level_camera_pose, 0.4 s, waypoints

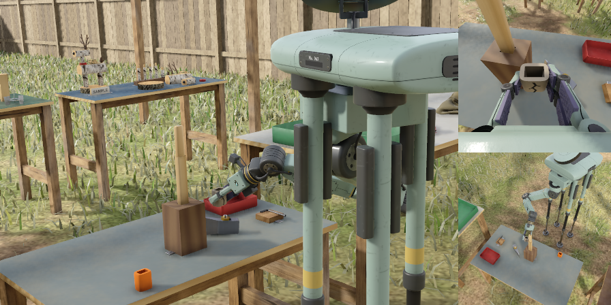R -56 616 1949, -65 57 50, 61 0 79, 43. Base. Camera 784, -1 24 97, 100 4 0
R486654737435557550561500579043 B500500500

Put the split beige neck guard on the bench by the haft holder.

R491680740435558549560501580039
